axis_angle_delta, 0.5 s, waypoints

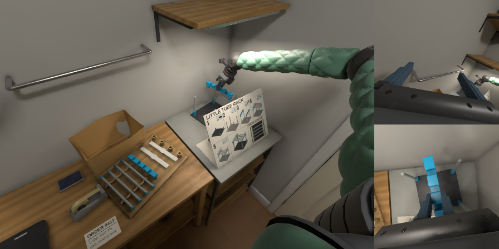R 901 -548 224, 35 14 -93, 37 -93 0, 22. L 620 331 680, 91 -40 -7, -39 -92 6, 110. Base. Head -22 45. Camera 137 -30 811, 65 -26 -71, -37 -93 0

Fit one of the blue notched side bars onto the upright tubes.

right position: 2.7 -5.3 -0.8; rotation: -0.23 -0.76 -0.61 0.6; gripper: 0.0
left position: 0.0 -0.1 0.0; rotation: -0.18 -0.98 -0.09 0.1
base: 0.0 0.0 0.0
head: 0.1 0.0
